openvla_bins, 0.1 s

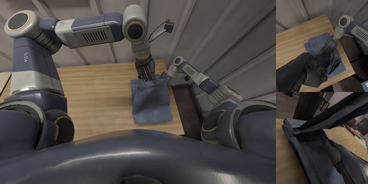R 180 -20 732, -7 49 87, -79 51 -35, 29, tips 56 104 74, 27 143 97, 5 153 103, -17 144 97, -40 123 85. L 74 -58 433, 38 84 38, 9 38 -92, 2, tips 15 -33 126, 21 -51 126, 4 -50 127, -13 -48 122, -27 -48 109. Base. Head 0 66. Camera 1565, 0 -41 -91

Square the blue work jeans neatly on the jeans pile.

128 124 130 126 129 136 78 128 128 128 128 128 128 128 128 128 128 128 128 128 128 128 128 128 128 128 128 128 0 128 128 128 128 128 128 128 128 128 128 128 128 128 128 128 128 128 128 128 128
